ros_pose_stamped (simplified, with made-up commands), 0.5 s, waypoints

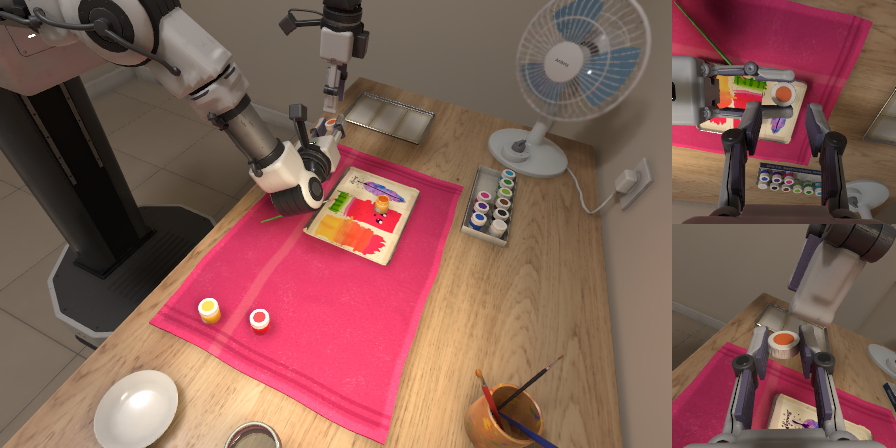R 581 157 899, -17 98 0, 90 16 40, 28. L 579 161 954, 0 0 -100, -17 99 0, 42. Camera 819 -437 1301, -22 64 -74, 91 41 9
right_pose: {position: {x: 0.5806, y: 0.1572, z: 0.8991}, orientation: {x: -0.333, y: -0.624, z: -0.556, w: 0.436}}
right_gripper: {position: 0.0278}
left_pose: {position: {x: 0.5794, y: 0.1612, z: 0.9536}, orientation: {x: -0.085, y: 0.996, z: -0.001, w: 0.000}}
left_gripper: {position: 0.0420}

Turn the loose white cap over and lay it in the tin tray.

right_pose: {position: {x: 0.5801, y: 0.1568, z: 0.8999}, orientation: {x: -0.452, y: -0.541, z: -0.456, w: 0.543}}
right_gripper: {position: 0.0000}
left_pose: {position: {x: 0.5793, y: 0.1611, z: 0.9537}, orientation: {x: -0.086, y: 0.996, z: -0.001, w: 0.003}}
